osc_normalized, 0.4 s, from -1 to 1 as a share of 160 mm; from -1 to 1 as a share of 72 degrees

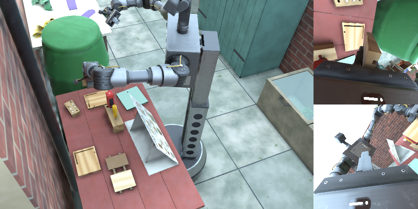R 463 -314 425, -40 88 26, 57 46 -68, 0. L 594 70 228, 19 -47 -86, 25 -83 51, 15. Base. Camera 168 1395 1576, 0 -66 -75, -100 -4 4

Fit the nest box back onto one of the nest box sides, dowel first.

[0.000, 0.000, 0.000, 0.000, 0.000, 0.000, 1.00, -0.015, 0.042, -0.576, 0.287, 0.139, 0.072, 1.00, 0.000, 0.000, 0.000]
